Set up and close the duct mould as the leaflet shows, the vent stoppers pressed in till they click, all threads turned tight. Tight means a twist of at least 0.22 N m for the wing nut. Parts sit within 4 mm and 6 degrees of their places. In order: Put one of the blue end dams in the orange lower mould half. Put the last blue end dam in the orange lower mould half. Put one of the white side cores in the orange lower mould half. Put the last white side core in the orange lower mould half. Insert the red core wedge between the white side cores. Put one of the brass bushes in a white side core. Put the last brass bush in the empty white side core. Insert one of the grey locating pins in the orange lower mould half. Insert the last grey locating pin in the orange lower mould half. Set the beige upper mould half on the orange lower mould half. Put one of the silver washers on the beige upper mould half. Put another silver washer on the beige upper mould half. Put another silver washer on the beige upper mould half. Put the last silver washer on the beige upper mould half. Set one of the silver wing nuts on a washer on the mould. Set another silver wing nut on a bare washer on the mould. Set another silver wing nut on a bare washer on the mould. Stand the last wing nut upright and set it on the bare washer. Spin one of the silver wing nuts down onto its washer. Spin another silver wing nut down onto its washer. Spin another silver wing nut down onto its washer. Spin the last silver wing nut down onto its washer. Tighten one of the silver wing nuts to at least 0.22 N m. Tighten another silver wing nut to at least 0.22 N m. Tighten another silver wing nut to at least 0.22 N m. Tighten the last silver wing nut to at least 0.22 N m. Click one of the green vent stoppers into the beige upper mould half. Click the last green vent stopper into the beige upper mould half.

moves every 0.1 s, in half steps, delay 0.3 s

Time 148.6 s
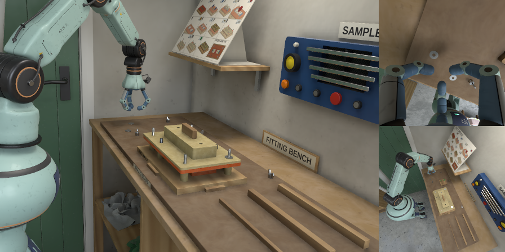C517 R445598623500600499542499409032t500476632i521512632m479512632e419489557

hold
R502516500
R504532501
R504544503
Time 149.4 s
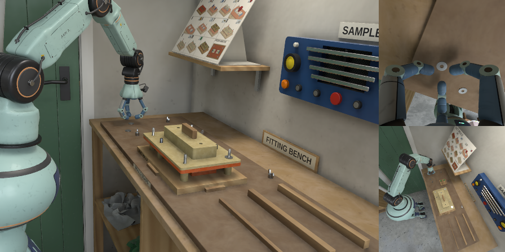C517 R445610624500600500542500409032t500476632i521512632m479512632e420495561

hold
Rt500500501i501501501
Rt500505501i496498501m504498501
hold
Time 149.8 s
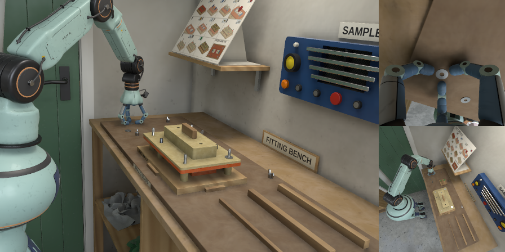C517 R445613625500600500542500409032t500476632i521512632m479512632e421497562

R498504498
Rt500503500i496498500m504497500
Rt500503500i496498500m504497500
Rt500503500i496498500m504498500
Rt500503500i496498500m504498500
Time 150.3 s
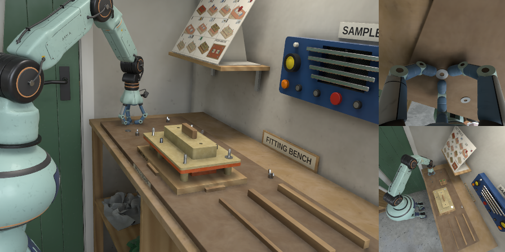C517 R445613625500600500542500409023t500481632i517510632m483510632e421496562

Rt500499500i499499500m501500500
Rt500501498i496498497m504498497
Rt500502498i496497497
R500504500
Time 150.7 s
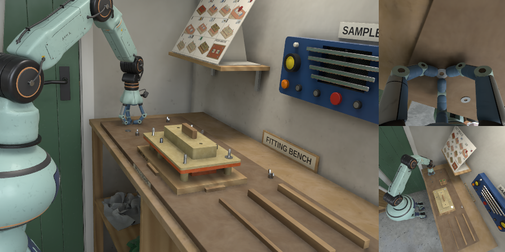C517 R445613625500600500542500409018t500483632i514508633m486508633e421496561

Ri496498498
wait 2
R500494500
R500480500
R500456500
R501438492500498500500
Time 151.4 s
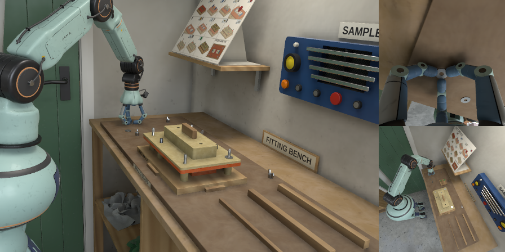C517 R445613625500600500542500409018t500482632i514508632m486508632e421496561

R512438459500490500500
R526446425500480500500
R536458402500474502500
R539472393498472502500
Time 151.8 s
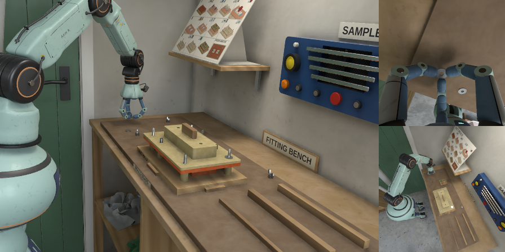C517 R445603623500600500544500410018t500482632i515508632m486508632e420488556

R539478391498472500500
R538478389498472500500
R538476391500472500500
R538478391500472500500
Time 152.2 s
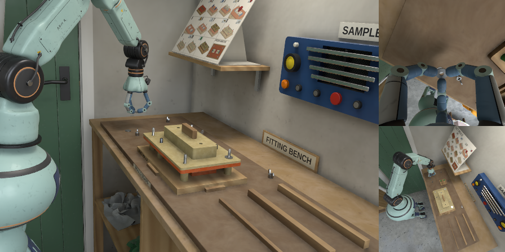C517 R453595601500600500561500420018t500482632i515508632m486508632e422476541

R540478389498470502500
R539478391498470502500
R540476389498470500500
R538478389498472500500
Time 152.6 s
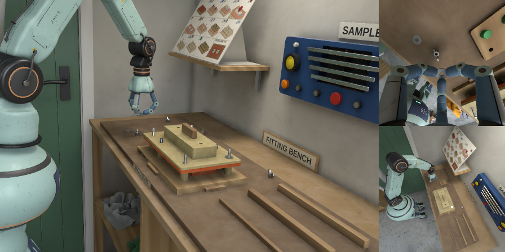C517 R461590577500600501576501435018t500482632i515508632m486508632e422468526

R537480396498474500500
R536480402498474500500
R526484425498480500500
R518490450498486500500
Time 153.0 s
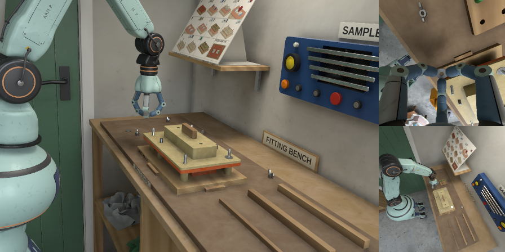C517 R470586553500600501588501453018t500482632i515508632m486508632e420462513

R509496479
hold
R500500500
R500500500
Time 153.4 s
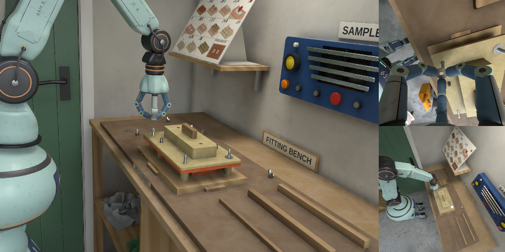C517 R475583539500600500594500465018t500482632i515508632m486508632e419461508

R500502500
R500512502
R499522504
R499526506
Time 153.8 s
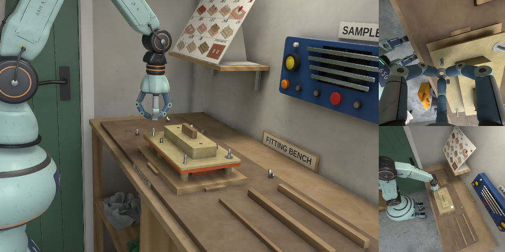C517 R475583539500600500594500465018t500482632i515508632m486508632e419461509

R499526504
R500520500
R503512496
R503508494
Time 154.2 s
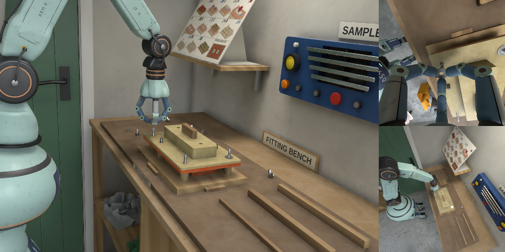C517 R475588539500600500594500465018t500482632i515508632m486508632e422463511

R501508494
R500508498i495498497m503497498
R500508500
R500514502
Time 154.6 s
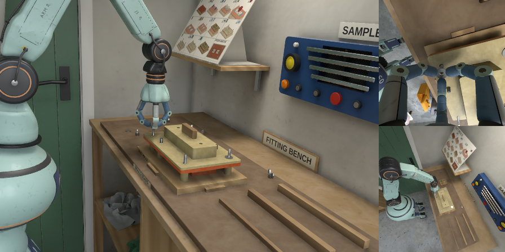C517 R475590538500600500594500465018t500482632i515508632m486508632e424463511

R500520500
R500522500
R500520500t500502499i497498498m503499498
R498512500t500501500i499499500m501500500
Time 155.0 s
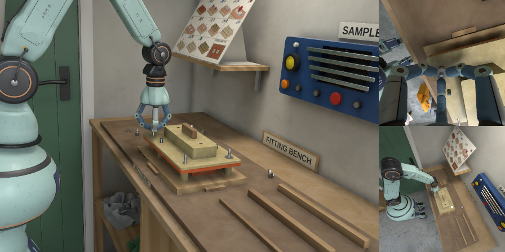C517 R475593539500600500594500465018t500482632i514508632m485507632e426465512

Rt500499500i501501500m499501500
R500500500t500496500i503502500m497502500
Rt500494500i505503500m495503500
Rt500495500i506503500m494504500
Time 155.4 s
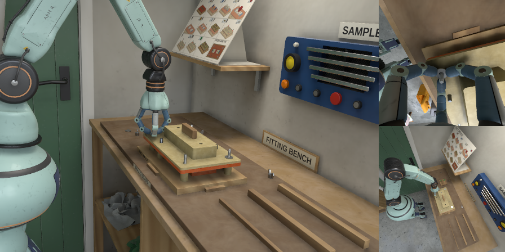C517 R475596539500600500594500465018t500482632i514508632m485508632e427466513

Rt500497500
hold
hold
hold
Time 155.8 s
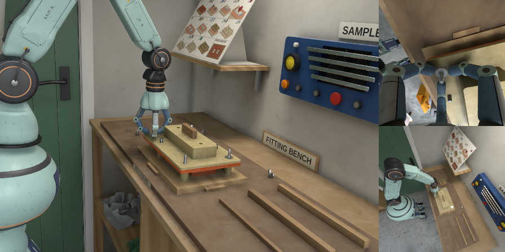C517 R475596539500600500594500465031t500476632i520512632m479511632e427466513

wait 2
R500482500
R497462506
R488446524
R476444549
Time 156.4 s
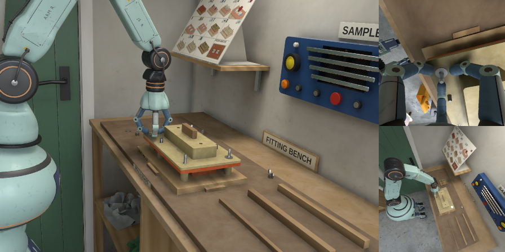C517 R475594539500600500594500465033t500476632i521512632m478512632e426465512

R464474575
R455508594
R452526600
R450528599
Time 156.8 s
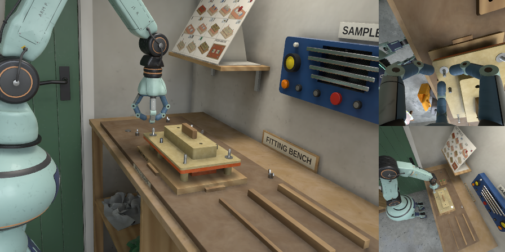C517 R470585548500600500594499465033t500476632i521512632m478512632e420462513

R450528597
R452528598502498500500
R450530601
R450530599
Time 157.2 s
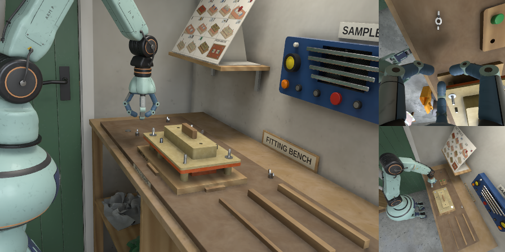C517 R460591570500600499594500465033t500476632i521512632m478512632e420466524

R453528596
R458528585
R473532554
R488534524
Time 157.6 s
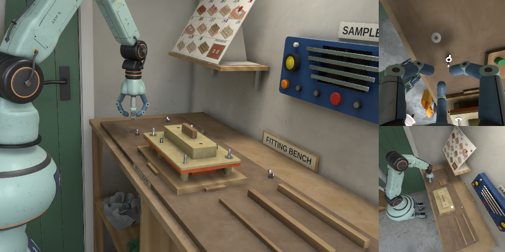C517 R449597591500600499594500466033t500476632i521512632m478512632e420473538

R497522508
hold
hold
hold
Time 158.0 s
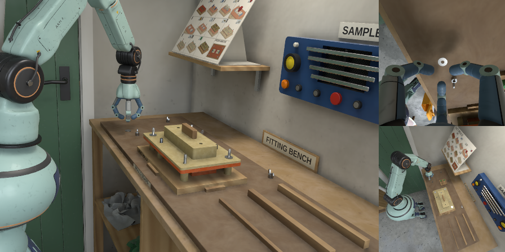C517 R445603599500600500594500466033t500476632i521512632m478512632e420478545

hold
R502514500
R502532500
R502542500
R502546500
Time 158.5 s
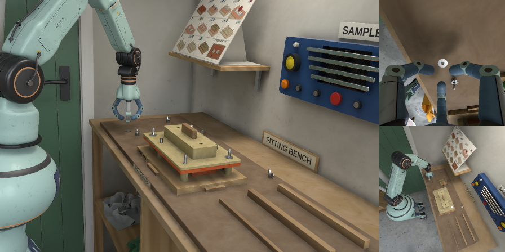C517 R445604599500600500594500466033t500476632i521512632m478512632e420478545

R502534500
R500522500
hold
R498504500i501500501
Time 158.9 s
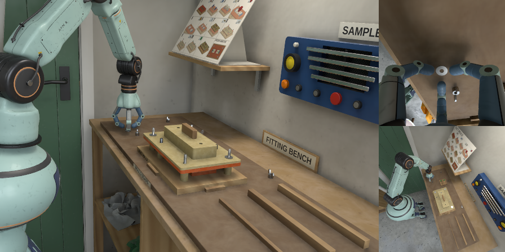C517 R446613599500600500594500466033t500476632i521512632m478512632e423483549

Rt500505501i497498501m504498501
hold
Ri496498501
Rt500503500i496498500m504498500
R500504500t500503500i496498500m504498500
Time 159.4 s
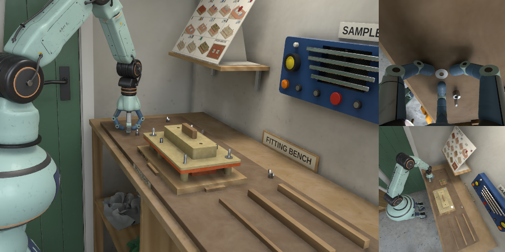C517 R446614599500600500594500466029t500478632i520511632m480511632e423484549

Rt500503500i496498500m504498500
Rt500503500i496498500m504498500
Rt500501501i499499501m501499501
Rt500500499i498499499m502499499
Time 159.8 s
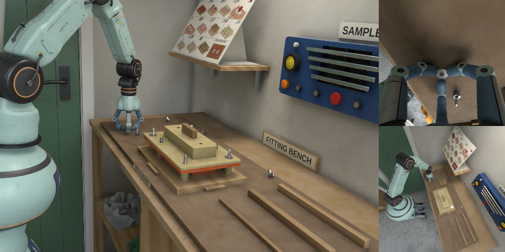C517 R446614599500600500594500466019t500483632i515509632m485509632e423484549

Rt500502498i496497497m504498497
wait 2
R500492500i496498498
R500478500
R500454500
R500430498
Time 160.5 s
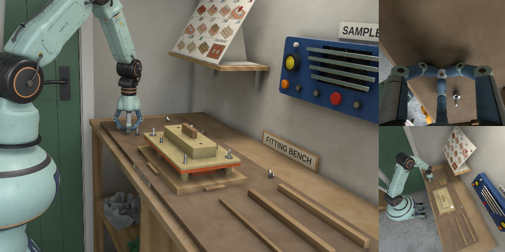C517 R446613599500600500594500466018t500483632i514508632m485508632e423483549

R507410483500496500500
R518404464500490500500
R533428432500482500500
R546466404498476500500
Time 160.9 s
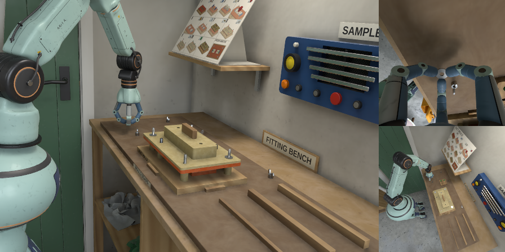C517 R446602599500600500594500466018t500483632i514508632m485508632e419476542

R551486393498472500500
R554492389498472502500
R554494387500472502500
R552494389500472500500
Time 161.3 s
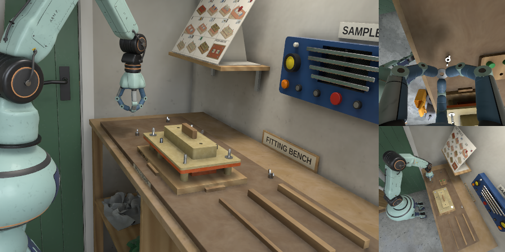C517 R454589582500600501598500481018t500483632i514508632m485508632e418467527

R554494387498470498500
R554494389498472500500
R554494389498472500500
R554492387498470500500
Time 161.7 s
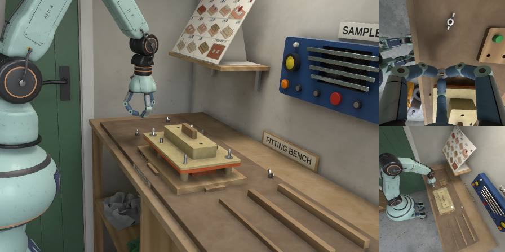C517 R465587558500600501600500502018t500483632i514508632m485508632e420463515

R554492387498470500500
R556494387498472500500
R556494387498472498500
R554494389498472498500
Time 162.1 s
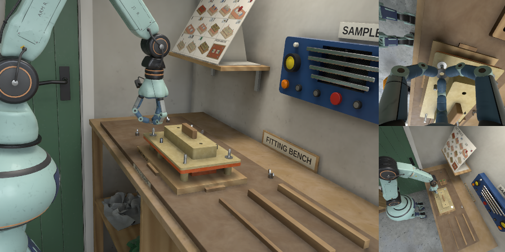C517 R476586534499600501597500524018t500483632i514508632m485508632e422461507

R555494385498470500500
R554494391498472500500
R553494395498472500500
R550496401498474500500
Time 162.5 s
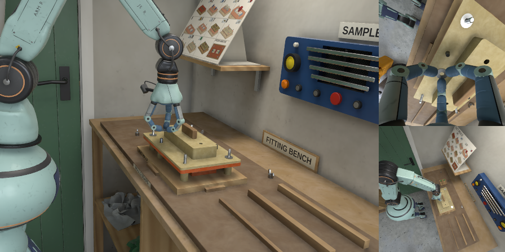C517 R488584509500600501590500544018t500483632i514508632m485508632e426463499

R539496421498480500500
R527498447498486498500
R512498476
R503500494
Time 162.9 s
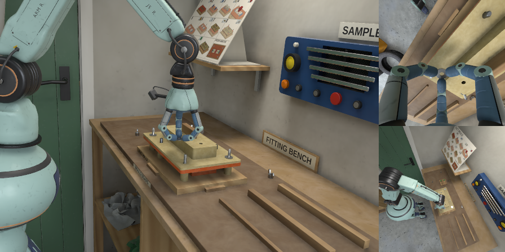C517 R499583487500600501580500561018t500483632i514508632m485508632e433466492

hold
hold
R500512500
R498524500
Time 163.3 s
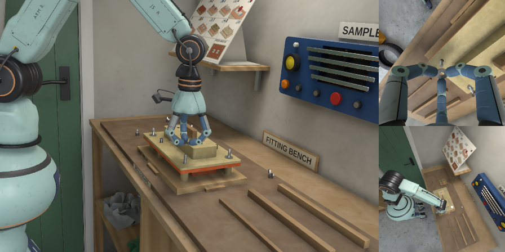C517 R501582482500600500577500564018t500483632i514508632m485508632e433466491

R496528501
R496526499
R498520500
R504512499
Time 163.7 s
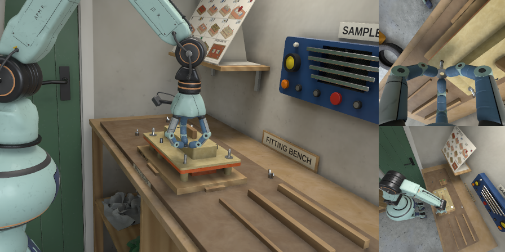C517 R501586482500600500577500564018t500483632i514508632m485508632e435467491

R506508499
R506508499
R502508498
R500510500
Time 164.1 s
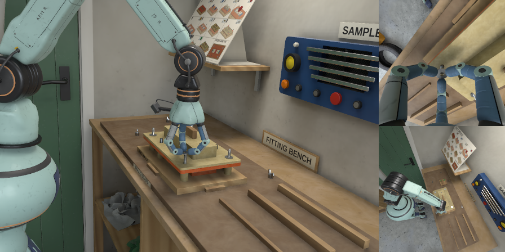C517 R501590482500600500577500564018t500483632i514508632m485508632e437469491

R498516500
R498520500
R500522500
R500520500t500502499m503499498
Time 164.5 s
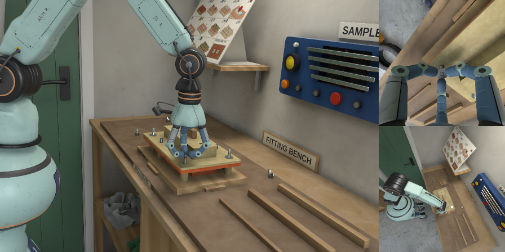C517 R501592482500600500577500564018t500483632i514508632m485508632e439470491

R500512500t500501500i499499500m501500500
Rt500499500i501501500m499501500
Rt500496500i503502500m497502500
Rt500494500i505503500m495503500
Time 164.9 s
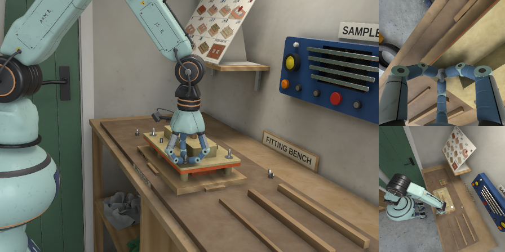C517 R501596482500600500577500564018t500483632i514508632m485508632e441471490

Rt500494500i506503500m494503500
hold
hold
hold
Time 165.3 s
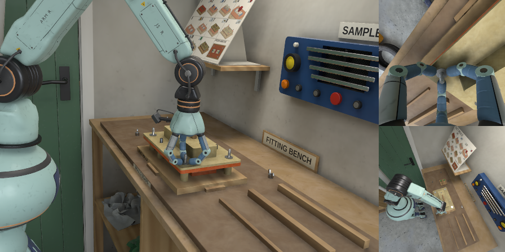C517 R501596482500600500577500564026t500478632i517510632m482510632e441471490

Ri501501500
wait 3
R500478500t500499500m500501500
R499452504
R490426525500504500500
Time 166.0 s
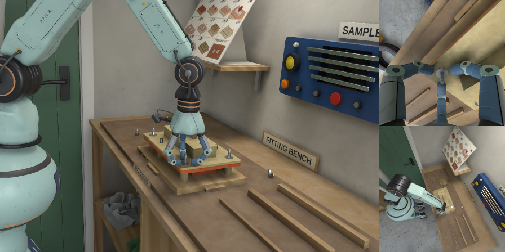C517 R501596482500600500577500564033t500475632i521512632m479512632e441471490

R478420551500508500500
R465448582500514500500
R455488604500518502500
R451508616500520502500
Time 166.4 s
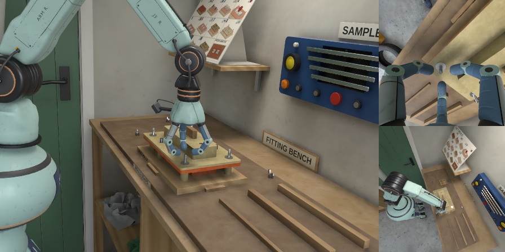C517 R500584485501600500578499562034t500475632i521512632m479513632e431465493

R449514617502522500500
R447516619502522500500
R449516616502520500500
R449516616502520502500
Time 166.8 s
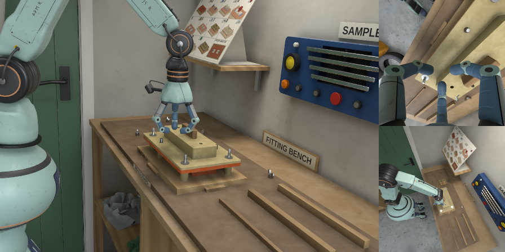C517 R490581508501600499586500551034t500475632i521512632m479513632e424462501

R451516616502520502500
R449518619502520500500
R449518618502520500500
R449516619502522500500
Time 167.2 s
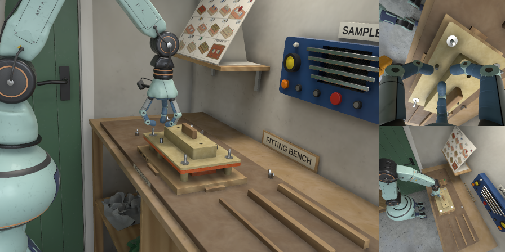C517 R479584533500600499593500537034t500475632i521512632m479513632e422462509

R449516618502522500500
R449516618502520500500
R451520616502520500500
R455534606502518500500
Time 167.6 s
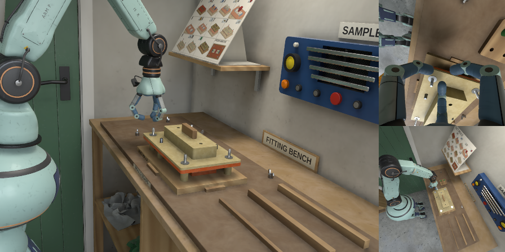C517 R468588558501600499598500522034t500475632i521512632m479513632e421465519

R462548587502516500500
R477554553
R493550521502504502500
R500530502
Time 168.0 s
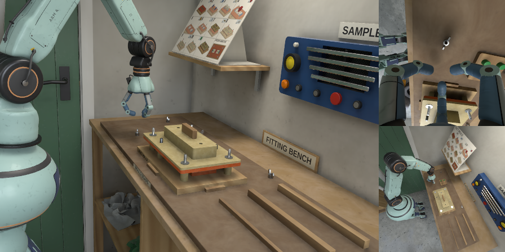C517 R458593582501600499600499508034t500475632i521513632m479513632e422471533

R502510498
hold
R500500500
R500502500
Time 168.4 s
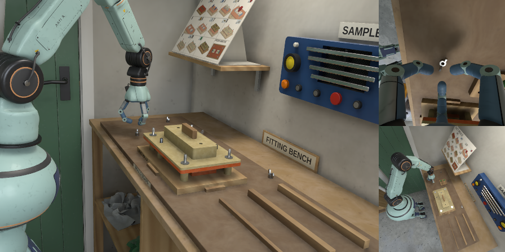C517 R456602586500600500600500505034t500475632i521513632m479513632e424475537

R500516502500496500500
R502532502500492500500
R502544502500492500500
R502548502500494498500
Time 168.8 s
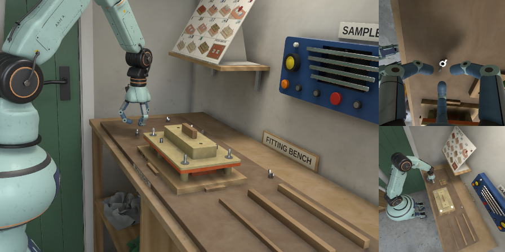C517 R456603586500600500600500506034t500475632i521513632m479513632e425476538

R500540500
R500524500
R500510500
hold
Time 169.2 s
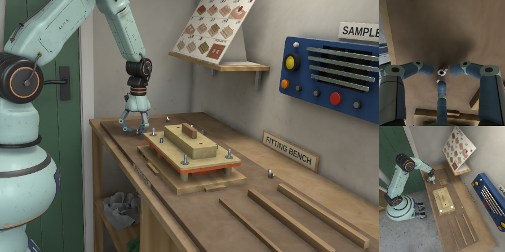C517 R456612587500600500599500510034t500475632i521513632m479513632e428481542

hold
Rt500505500i496498500m504498500
hold
Rm504498500
Rt500503500i496498500m504497500
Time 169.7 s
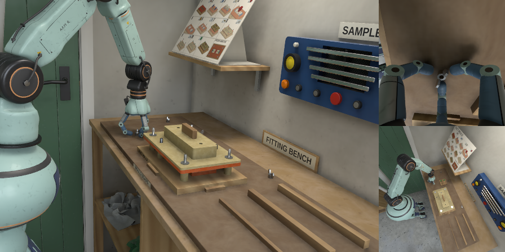C517 R456613587501600500599499510032t500476632i521512632m479512632e428482543

Rt500503500i496498500m504497500
Ri496498500m504497500
Rt500503500i496497500m504498500
Rt500504500i496497500m504498500
